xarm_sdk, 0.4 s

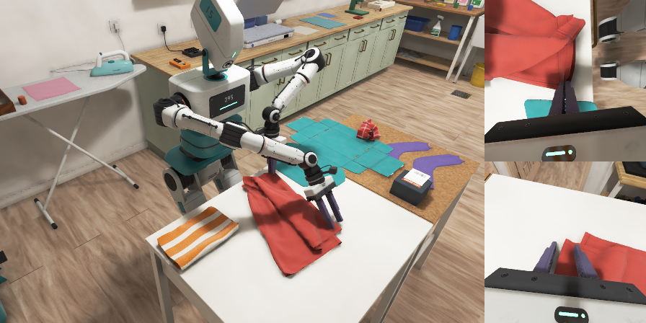R 712 17 175, 66 -4 -75, -3 -100 3, 45. L 345 82 184, 18 -8 -98, -98 -1 -18, 3. Base. Camera 1058 -896 1099, -55 60 -59, 72 69 3
right.set_servo_cartesian([712.1, 16.9, 174.8, 177.5, -41.2, -0.1])
right.set_gripper_position(298)
left.set_servo_cartesian([345.1, 81.8, 183.8, -169.4, -4.7, -90.5])
left.set_gripper_position(21)
base.move(0.0, 0.0, 0.0)

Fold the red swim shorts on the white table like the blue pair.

right.set_servo_cartesian([712.1, 16.5, 170.9, 177.5, -41.3, -0.2])
left.set_servo_cartesian([344.9, 82.0, 183.8, -169.5, -4.7, -90.5])
left.set_gripper_position(0)
